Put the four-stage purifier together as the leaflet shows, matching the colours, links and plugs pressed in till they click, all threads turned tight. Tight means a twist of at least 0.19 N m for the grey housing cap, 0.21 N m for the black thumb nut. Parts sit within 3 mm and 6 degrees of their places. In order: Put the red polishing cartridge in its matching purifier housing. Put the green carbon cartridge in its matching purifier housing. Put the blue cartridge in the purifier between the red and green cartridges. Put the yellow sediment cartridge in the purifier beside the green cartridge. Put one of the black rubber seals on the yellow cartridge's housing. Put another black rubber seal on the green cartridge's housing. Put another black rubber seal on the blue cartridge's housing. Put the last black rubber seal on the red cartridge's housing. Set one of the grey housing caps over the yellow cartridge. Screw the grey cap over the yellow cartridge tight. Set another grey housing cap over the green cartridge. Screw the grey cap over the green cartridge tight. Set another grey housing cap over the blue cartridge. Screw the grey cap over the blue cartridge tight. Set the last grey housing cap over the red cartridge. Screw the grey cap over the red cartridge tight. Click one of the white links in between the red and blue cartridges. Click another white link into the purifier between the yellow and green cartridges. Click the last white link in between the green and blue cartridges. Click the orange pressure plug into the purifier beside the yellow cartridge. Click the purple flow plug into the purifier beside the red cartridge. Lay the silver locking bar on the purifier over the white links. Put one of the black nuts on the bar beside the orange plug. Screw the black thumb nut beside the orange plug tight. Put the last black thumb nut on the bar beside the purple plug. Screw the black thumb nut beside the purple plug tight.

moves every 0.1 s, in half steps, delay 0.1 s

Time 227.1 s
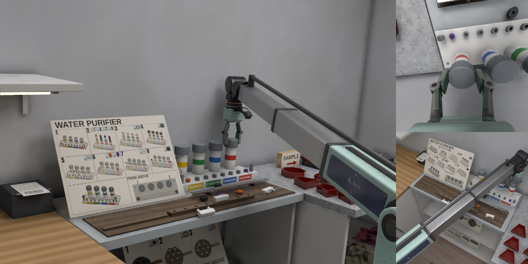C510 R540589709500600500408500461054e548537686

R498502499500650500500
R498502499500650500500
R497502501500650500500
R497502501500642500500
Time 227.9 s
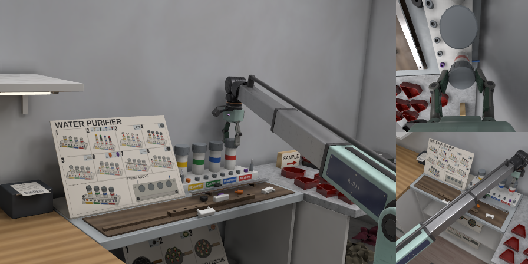C510 R539589709500600500439500579065e548537686

R502498501500454500500
R502498501500406500500
R501498503500370500500
R502498501500354500500
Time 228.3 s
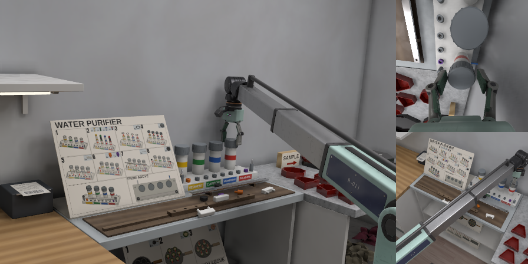C510 R540589709500600500412500548065e548537686

R500498500500350500500
R500500500500350500500
R500500500500350500500
R500500500500352500500
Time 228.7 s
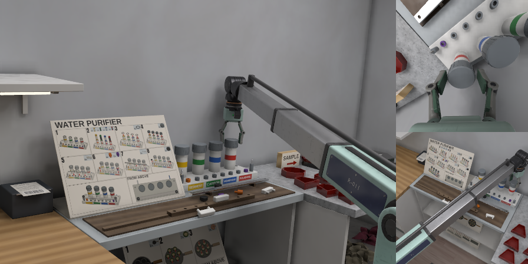C510 R540589709500600500403500476065e548537686

R500500500500350500500
R500500500500350500500
R500500500500350500500
R500500500500350500500
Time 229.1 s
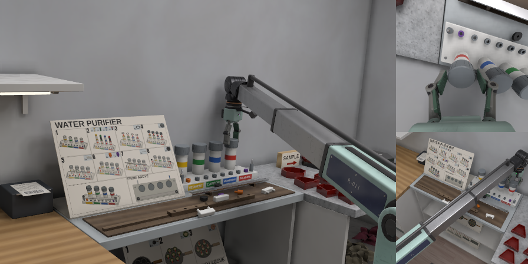C510 R540589709500600500465500406065e548537686

R500500500500352500500
R500500500500352500500
R500500500500350500500
R500500500500358500500
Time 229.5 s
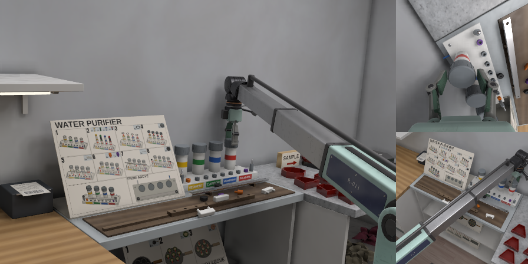C510 R540589709500600500547500412065e548537686

R500500500500398500500
R500500500500444500500
hold
hold
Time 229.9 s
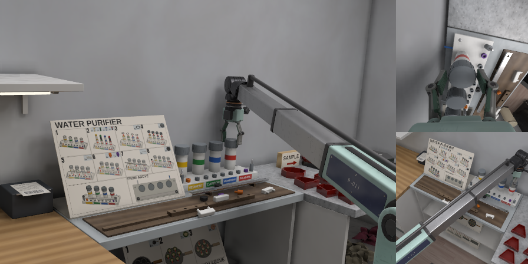C510 R540589709500600500581500441065e548537686

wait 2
R500500500500500500460
R500500500500506500460
R500500500500546500460
R500500500500592500460
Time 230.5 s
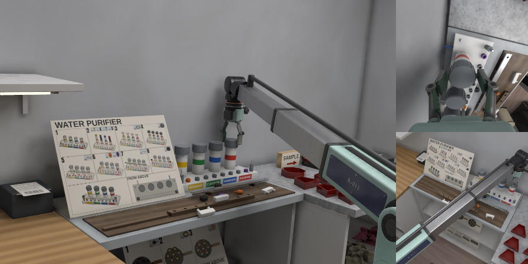C510 R540589709500600500580499440056e548537686

R500500500502628501490
R500502500502644501490
R500502500502648501490
R500502500502650501500
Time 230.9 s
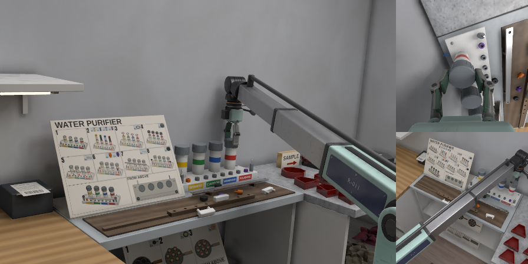C510 R540589709500600500523500403055e548537686

R500502500502650501500
R500502500500650500500
R500502500500650500500
R500502500501650498500
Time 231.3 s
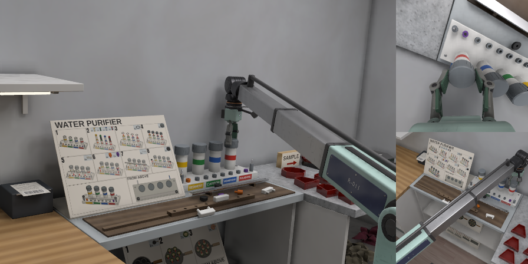C510 R540589709500600499441499419055e548537686

R500502500501650498500
R500502500500650500500
R500502500500650500500
R500502500500650500500
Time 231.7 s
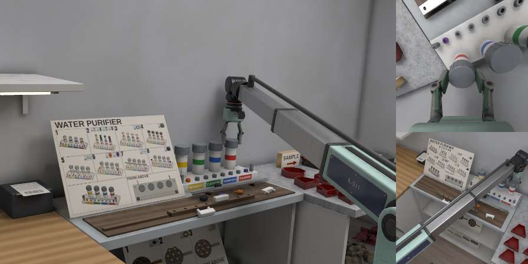C510 R540589709500600500402500481055e548537686

R498502499500650500500
R498502499500644500500
R498502499500604500500
R498500499498558499510
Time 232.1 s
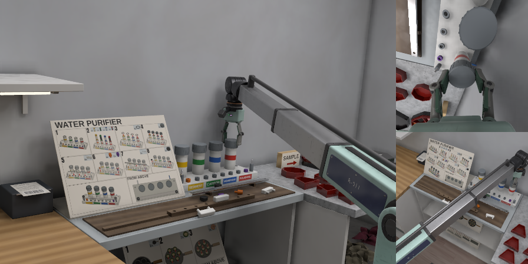C510 R540589709500600500427500568055e548537686

R498500499498522499509
R498500499500500500500
R500500500500454500500
R502500501500404500500
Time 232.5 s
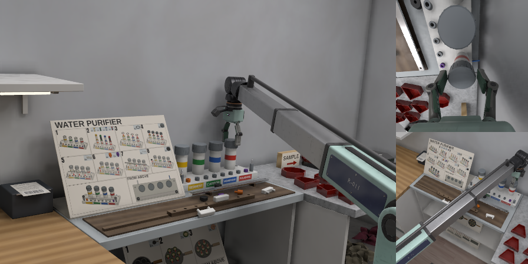C510 R540589709500600500437500578064e548537686

R502500501500368500500
R500500500500354500500
R500500500500352500500
R500500500500352500500
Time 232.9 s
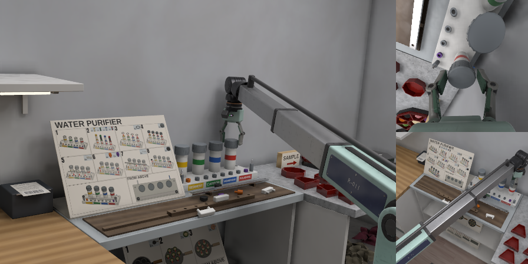C510 R540589709500600500402500518064e548537686

R500500500501352498500
R500500500500350500500
R500500500500350500500
R500500500500350500500
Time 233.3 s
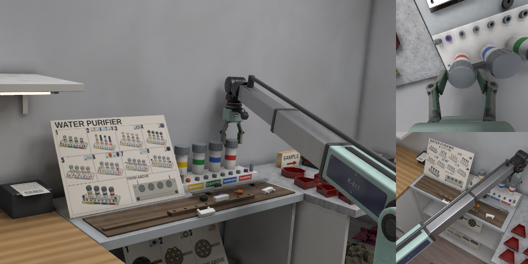C510 R540589709500600500422500438064e548537686

R500500500500350500500
R500500500500350500500
R500500500500350500500
R500500500500350500500
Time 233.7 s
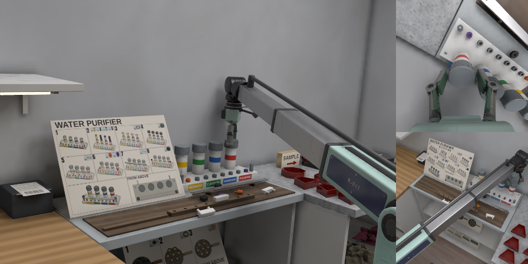C510 R540589709500600500496500400064e548537686

R500500500500350500500
R500500500500358500500
R500500500500398500500
hold
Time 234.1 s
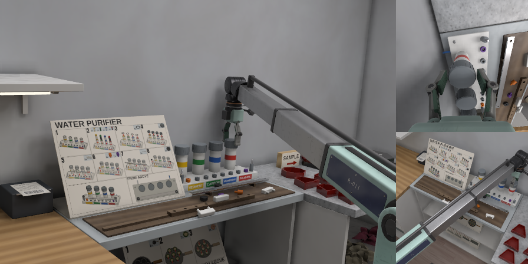C510 R540589709500600500571500430064e548537686

hold
hold
hold
hold
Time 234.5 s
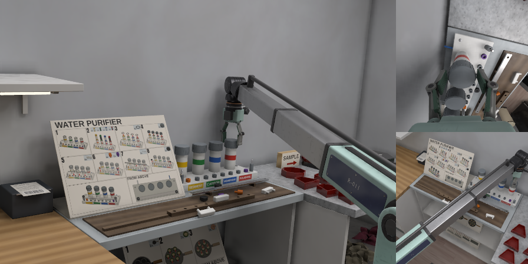C510 R540589709500600500581500442064e548537686

R500500500500498500460
R500500500500506500460
R500500500500546500460
R500500500500592500460
R500502500500628500490
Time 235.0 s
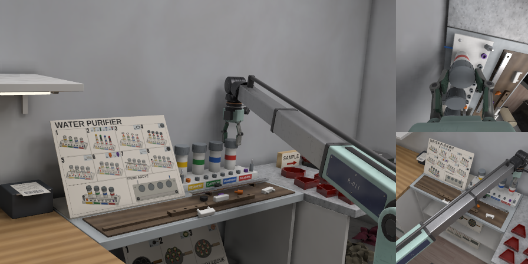C510 R540589709500600500573500432054e548537686

R500502500500644500490
R500502500500648500490
R500502500500650500500
R500502500500650500500
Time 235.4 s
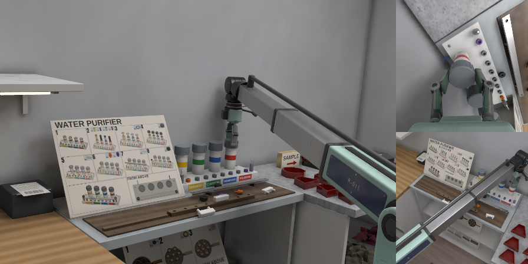C510 R540589709500600500502500400054e548537686

R500502500500650500500
R500502500500650500500
R500502500500650500500
R500502500500650500500
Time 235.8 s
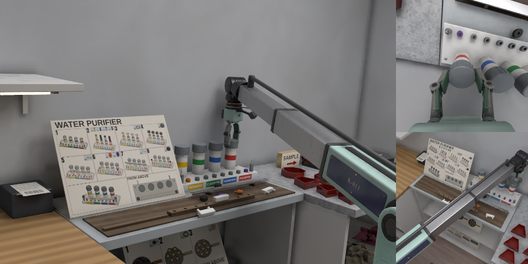C510 R540589709500600500425500433054e548537686

R500502500500650500500
R500502500500650500500
R500502500500650500500
R500502500500650500500
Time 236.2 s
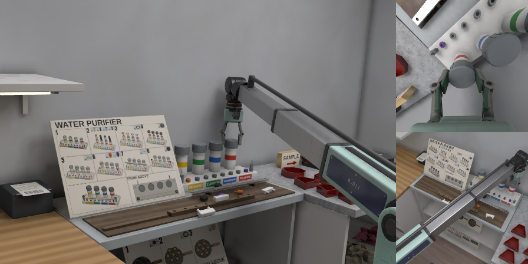C510 R540590709500600500401500513054e548537686

R500502500500644500500
R498502499500604500500
R498500499500558500510
hold
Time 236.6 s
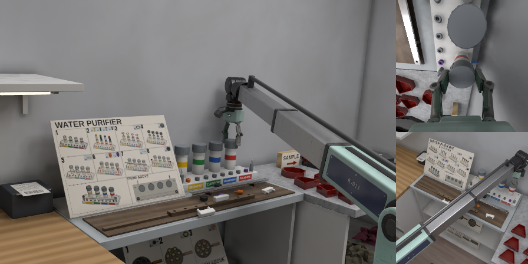C510 R540590709500600500435500576054e548537686

R500500500500500500500
R500500500500454500500
R500500500500406500500
R500500500500370500500
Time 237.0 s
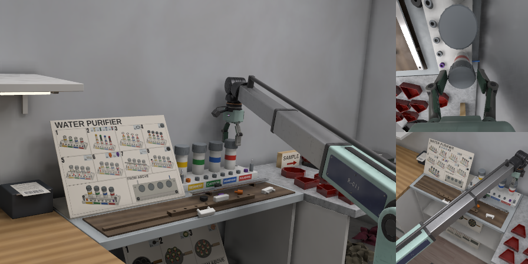C510 R540590709500600500429500571064e548537686

R500500500500356500500
R500500500500352500500
R500500500501350498500
R500500500501350498500
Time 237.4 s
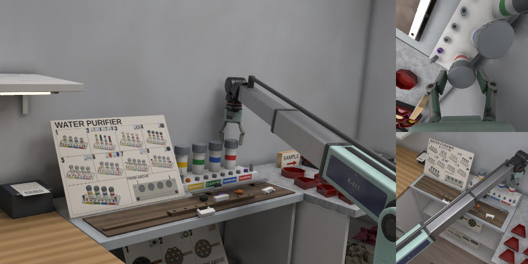C510 R540590709499600500400499497064e548537686

R500500500500350500500
R500500500500350500500
R500500500500350500500
R500500500500350500500
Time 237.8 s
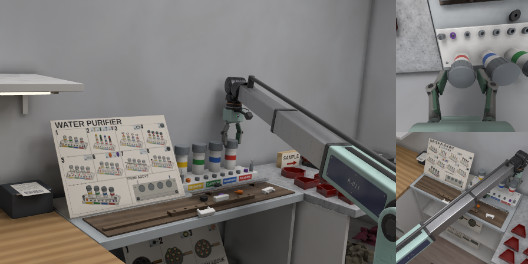C510 R540590709500600500437500422064e548537686

R500500500500350500500
R500500500500350500500
R500500500500350500500
R500500500500350500500
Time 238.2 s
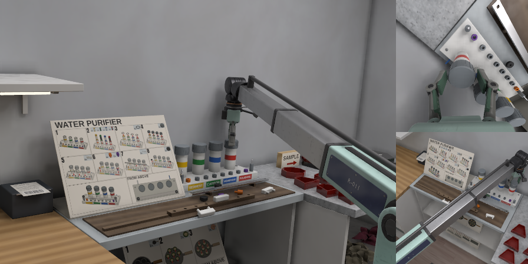C510 R540590709500600500518500402064e548537686

R500500500500358500500
R500500500500398500500
hold
hold
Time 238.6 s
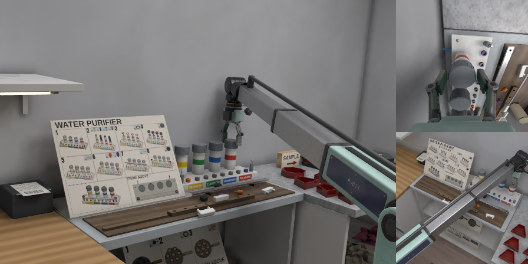C510 R540590709500600500578500438064e548537686

hold
hold
hold
R500500500500498500460
R500502500500504500460
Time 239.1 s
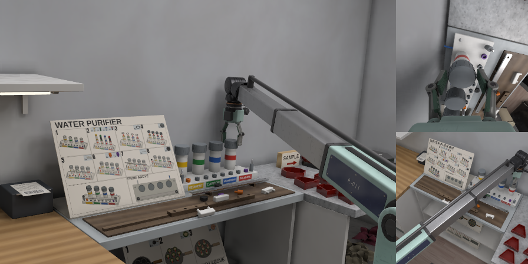C510 R540590709500600500581500442064e548537686

R500502500500540500460
R500502500500584500490
R500502500500616500490
R500502500500630500490
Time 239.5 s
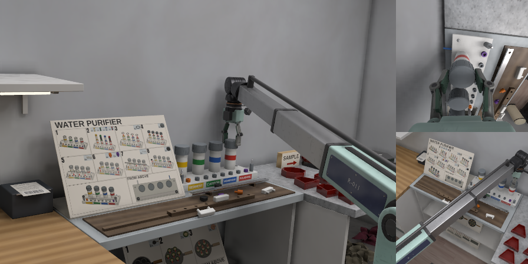C510 R540590709500600500563500422055e548537686

R500502500500634500500
R500502500500636500500
R500502500500636500500
R500502500500636500500
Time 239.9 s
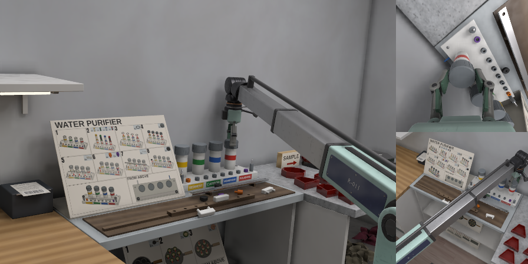C510 R540590709500600500501500400055e548537686

R500502500500636500500
R500502500500636500500
R500502500500636500500
R500502500500636500500
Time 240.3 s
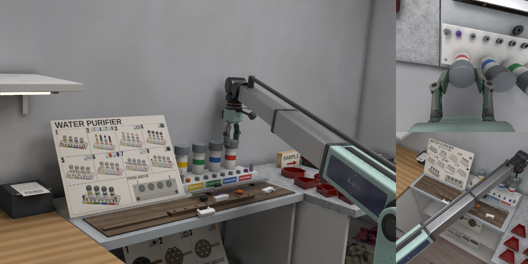C510 R540590709500600500424500435055e548538686

R500502500500636500500
R500502500500630500500
R500502500498594499500
R500500500500554500490
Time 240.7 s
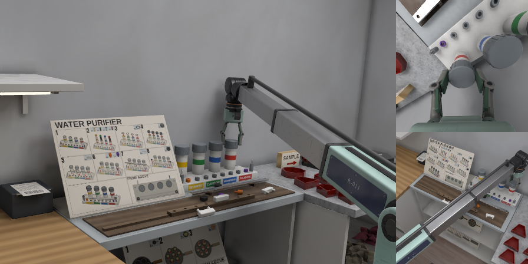C510 R540590709500600500400500503056e548538686

R500500500500524500490
R500500500500510500490
hold
hold
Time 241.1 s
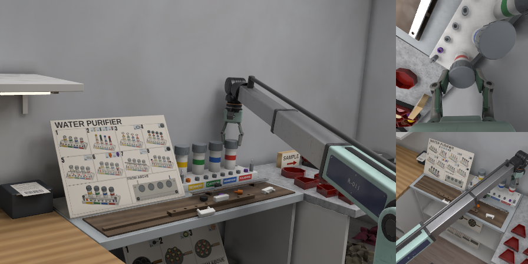C510 R540590709500600500401500517054e548538686

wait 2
R500500500500468500500
R500500500500430500500
R500500500500396500500
R500500500500384500500
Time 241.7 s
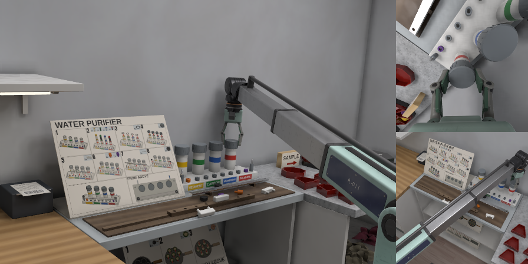C510 R540590709500600500400500495054e548538686

R500500500500382500500
R500500500500380500500
R500500500500380500500
R500500500500382500500
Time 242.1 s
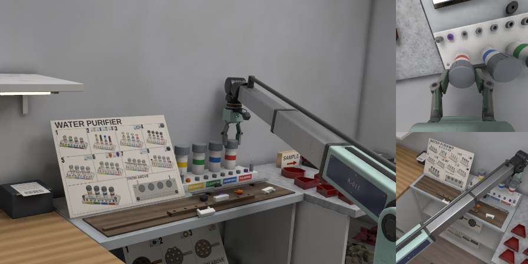C510 R540590709500600500425500434054e548538686

R500500500500382500500
R500500500500382500500
R500500500500380500500
R500500500500380500500
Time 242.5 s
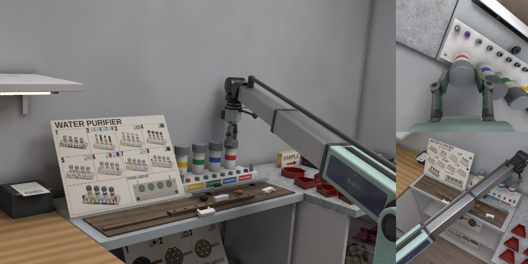C510 R540590709500600500483500401054e548538686

R500500500500382500500
R500500500500382500500
R500500500500382500500
R500500500500386500500
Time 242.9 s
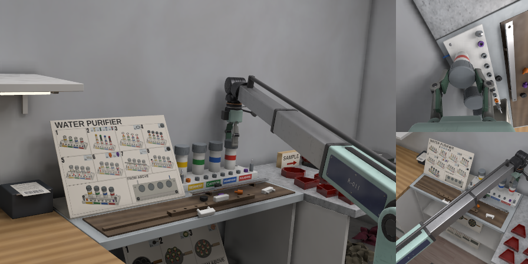C510 R540590709500600500549500413054e548537686

R500500500500418500500
hold
R500500500500484500500
hold
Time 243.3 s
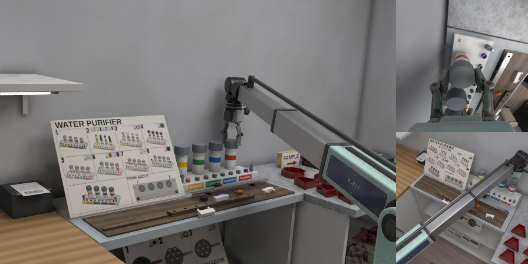C510 R540590709500600500581500442054e548537686

hold
hold
R500500500500500500510
hold
hold
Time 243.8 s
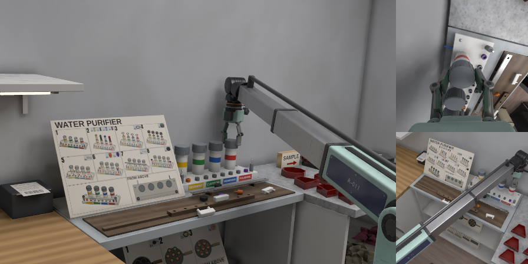C510 R540590709500600500582500442059e548537686

hold
hold
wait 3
R500500500500542500500
R500500500500584500500
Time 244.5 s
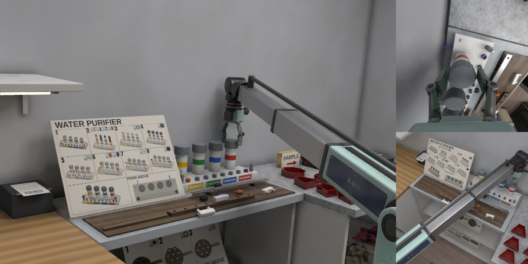C510 R540590709500600500579500439064e548537686

R500500500500618500500
R500500500500630500500
R500500500500632500500
R500500500500632500500
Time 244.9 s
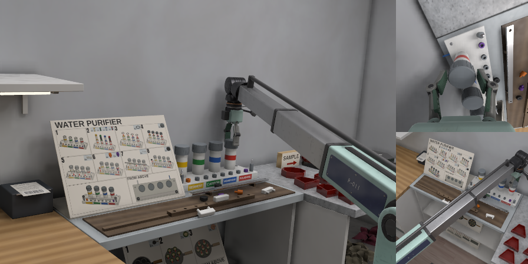C510 R540590709500600500521500402064e548537686

R500500500500632500500
R500500500500634500500
R500500500500634500500
R500500500500634500500
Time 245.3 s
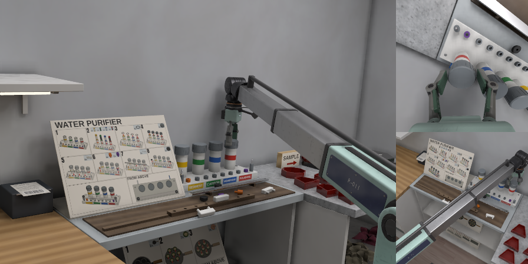C510 R540590709500600500448500415064e548537686

R500502500500634500500
R500502500500634500500
R500500500500632500500
R500500500500632500500
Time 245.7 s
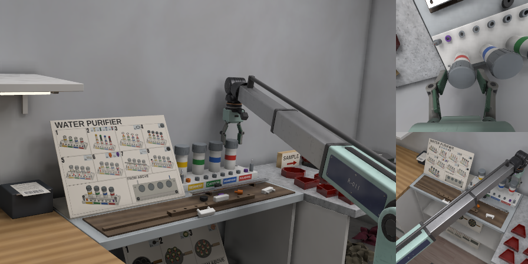C510 R540590709500600500403500475064e548538686

R500500500500632500500
R500500500500634500500
R500500500500634500500
R500500500500626500500
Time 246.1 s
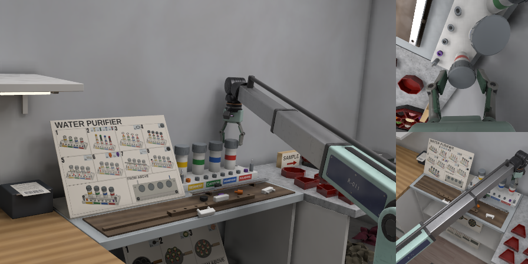C510 R540590709500600500413500549064e548538686

R500500500500590500500
R500500500500550500500
hold
hold
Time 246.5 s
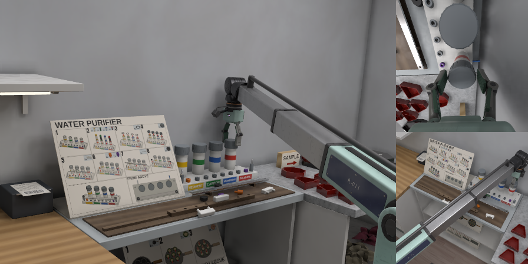C510 R540590709500600500438500579064e548537686

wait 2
R500500500500500500460
R500500500500500500460
R500500500500500500460
hold
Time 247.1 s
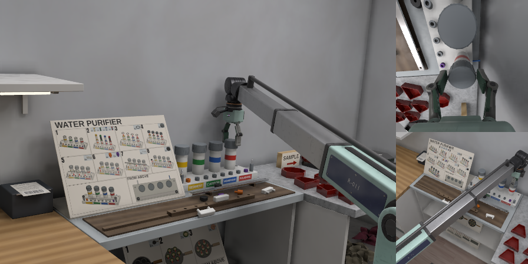C510 R540590709500600500439500579056e548537686

R500500500500500500490
R500500500500500500490
R500500500500500500490
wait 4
R500500500500458500500
R500500500500414500500
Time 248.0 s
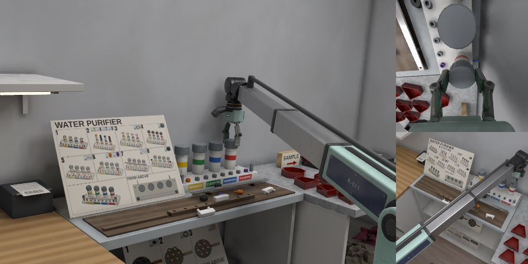C510 R540590709500600500438500579055e548537686

R500500500500382500500
R500500500500370500500
R500500500500368500500
R500500500500366500500
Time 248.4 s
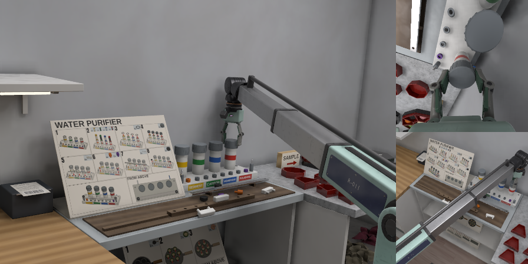C510 R540590709500600500403500526055e548537686

R500500500500366500500
R500500500500366500500
R500500500500368500500
R500500500500368500500
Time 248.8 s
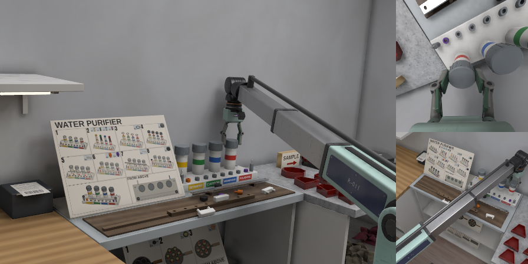C510 R540590709500600500412500452055e548537686

R500500500500366500500
R500500500500366500500
R500500500500366500500
R500500500500366500500
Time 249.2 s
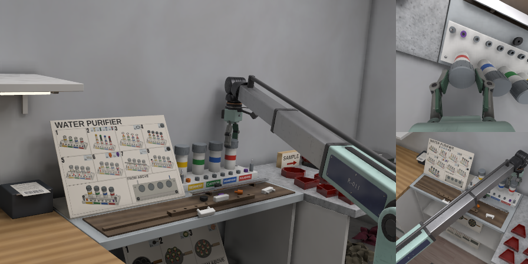C510 R540589709500600500470500405055e548537686

R500500500500366500500
R500500500500366500500
R500500500500368500500
R500500500500374500500
